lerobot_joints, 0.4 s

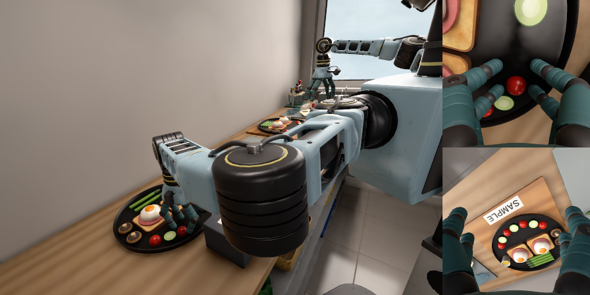R joints 117 31 -106 65 -69 98 122, 564 -215 219, 0 0 -100, 0 100 0, 112, tips 19 -66 131, 19 66 131, -19 66 131, -19 -66 131. L joints 86 123 -94 117 -91 82 -139, 241 544 23, 0 0 -100, -67 -74 0, 31, tips 19 24 131, 19 -24 131, -19 -24 131, -19 24 131. Torso joints 651. Base. Camera -210 573 418, 87 -30 -39, -35 -93 -8
{"right_j1.pos": 117.0, "right_j2.pos": 31.1, "right_j3.pos": -105.9, "right_j4.pos": 65.1, "right_j5.pos": -68.7, "right_j6.pos": 98.5, "right_j7.pos": 122.4, "right_grip.pos": 100, "right_thumb_x.pos": 18.6, "right_thumb_y.pos": -65.9, "right_thumb_z.pos": 131.2, "right_index_x.pos": 18.6, "right_index_y.pos": 65.7, "right_index_z.pos": 131.2, "right_middle_x.pos": -18.6, "right_middle_y.pos": 65.7, "right_middle_z.pos": 131.2, "right_ring_x.pos": -18.6, "right_ring_y.pos": -65.7, "right_ring_z.pos": 131.2, "left_j1.pos": 85.7, "left_j2.pos": 123.2, "left_j3.pos": -94.1, "left_j4.pos": 116.7, "left_j5.pos": -91.4, "left_j6.pos": 82.0, "left_j7.pos": -138.6, "left_grip.pos": 28, "left_thumb_x.pos": 18.9, "left_thumb_y.pos": 24.0, "left_thumb_z.pos": 131.1, "left_index_x.pos": 18.6, "left_index_y.pos": -23.6, "left_index_z.pos": 131.1, "left_middle_x.pos": -18.6, "left_middle_y.pos": -24.0, "left_middle_z.pos": 131.1, "left_ring_x.pos": -18.6, "left_ring_y.pos": 24.1, "left_ring_z.pos": 131.2, "t1.pos": 651.0, "forward.pos": 0.0, "left.pos": 0.0, "turn_left.pos": 0.0}

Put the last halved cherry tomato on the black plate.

{"right_j1.pos": 116.9, "right_j2.pos": 31.0, "right_j3.pos": -105.9, "right_j4.pos": 65.0, "right_j5.pos": -68.7, "right_j6.pos": 98.4, "right_j7.pos": 122.4, "right_grip.pos": 100, "right_thumb_x.pos": 18.6, "right_thumb_y.pos": -65.8, "right_thumb_z.pos": 131.2, "right_index_x.pos": 18.6, "right_index_y.pos": 65.7, "right_index_z.pos": 131.2, "right_middle_x.pos": -18.6, "right_middle_y.pos": 65.7, "right_middle_z.pos": 131.2, "right_ring_x.pos": -18.6, "right_ring_y.pos": -65.7, "right_ring_z.pos": 131.2, "left_j1.pos": 87.4, "left_j2.pos": 121.1, "left_j3.pos": -87.5, "left_j4.pos": 122.6, "left_j5.pos": -88.7, "left_j6.pos": 89.5, "left_j7.pos": -132.5, "left_grip.pos": 28, "left_thumb_x.pos": 18.9, "left_thumb_y.pos": 23.7, "left_thumb_z.pos": 130.8, "left_index_x.pos": 18.6, "left_index_y.pos": -23.5, "left_index_z.pos": 131.0, "left_middle_x.pos": -18.6, "left_middle_y.pos": -23.6, "left_middle_z.pos": 131.0, "left_ring_x.pos": -18.6, "left_ring_y.pos": 24.6, "left_ring_z.pos": 131.1, "t1.pos": 651.4, "forward.pos": 0.0, "left.pos": -0.1, "turn_left.pos": 0.0}
